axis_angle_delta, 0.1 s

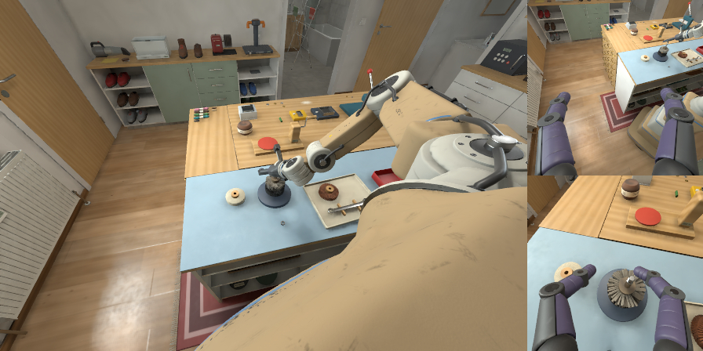R 437 -409 1043, 72 -24 -65, -32 -95 0, 54, tips 0 -36 146, 0 35 146. L 296 492 1346, 55 -66 -51, -73 -67 8, 126, tips 0 75 146, 0 -74 147. Base. Head -42 48. Camera 57 -26 1584, 50 -46 -74, -67 -74 1

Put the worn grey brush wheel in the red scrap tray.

right position: -1.6 -2.3 -2.8; rotation: -0.01 -0.01 -1.00 3.5; gripper: 5.3; thumb: 0.0 0.0 0.0; index: 0.0 0.0 0.0
left position: 0.0 0.0 0.0
base: 0.0 0.0 0.0
